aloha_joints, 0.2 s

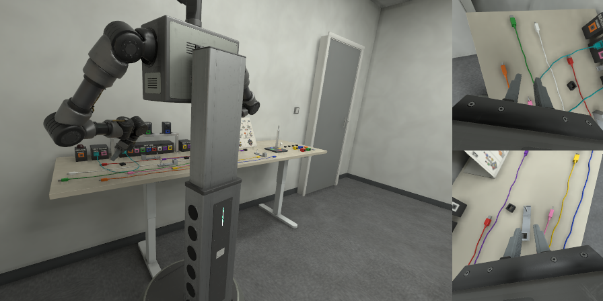R joints 31 59 -97 121 47 -103 106, 337 -456 110, 23 -60 -76, -94 -35 -1, 25. L joints 28 29 -78 115 1 -109 124, 412 199 107, 45 40 -80, 77 -63 12, 27. Torso joints 902. Base. Camera -709 565 429, 67 -70 -23, -71 -70 6
[0.493, 0.507, -1.355, 2.011, 0.023, -1.911, 2.159, 0.24, 0.550, 1.035, -1.693, 2.113, 0.814, -1.789, 1.850, 0.22, 0.902, 0.000, 0.000, 0.000]

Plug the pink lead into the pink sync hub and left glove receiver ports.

[0.479, 0.369, -1.360, 1.850, 0.052, -1.906, 2.207, 0.24, 0.330, 1.013, -1.490, 1.972, 1.128, -1.751, 1.593, 0.22, 0.902, 0.000, 0.000, -0.001]
